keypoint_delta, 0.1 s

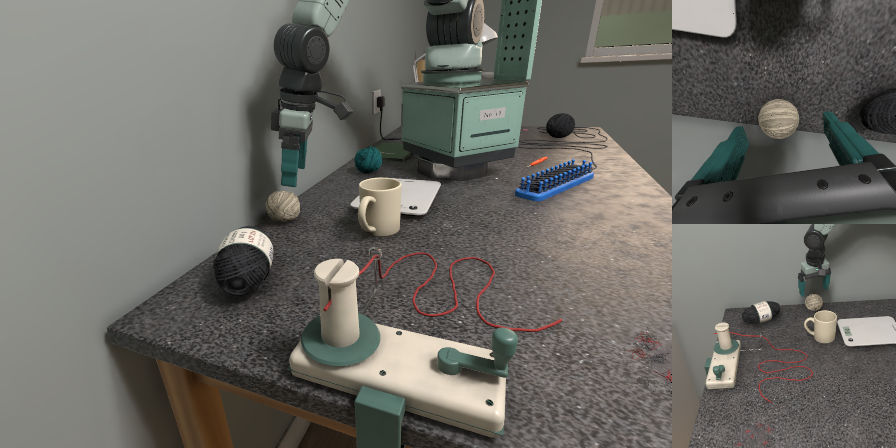R -95 202 729, -16 98 7, -8 6 -100, 94. Camera 1069, -2 41 91, 100 5 0

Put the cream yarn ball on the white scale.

R482520513502498502488498504
